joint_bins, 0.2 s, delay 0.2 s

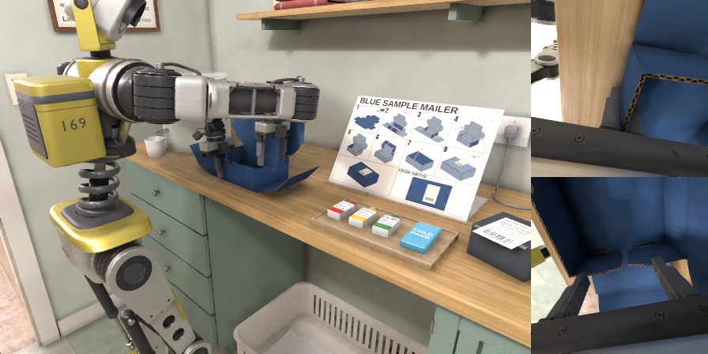R joints 82 24 -89 83 -93 90 149, 474 -90 951, -8 0 -100, 100 0 -8, 86. L joints 84 32 -106 105 -100 66 -15, 400 80 880, 2 -11 -99, 100 0 2, 3. Torso joints 458. Base. Camera -281 -837 1304, 65 67 -36, 71 -70 -2

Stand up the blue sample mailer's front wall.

128 128 128 129 127 127 129 200 128 128 128 128 128 128 128 0 128 128 128 128
